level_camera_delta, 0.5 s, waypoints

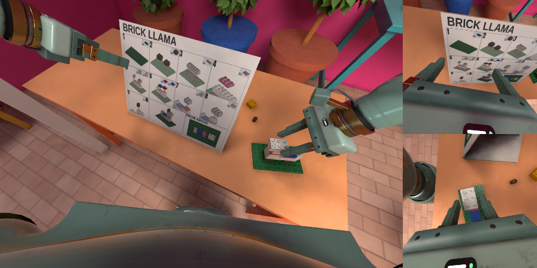R 229 336 152, -42 90 4, 12 1 99, 46. L -236 201 338, 41 71 57, 81 0 -58, 110. Base. Camera 453, 0 88 47, 100 0 0

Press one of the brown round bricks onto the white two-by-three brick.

R492414529500512500500 L500500500
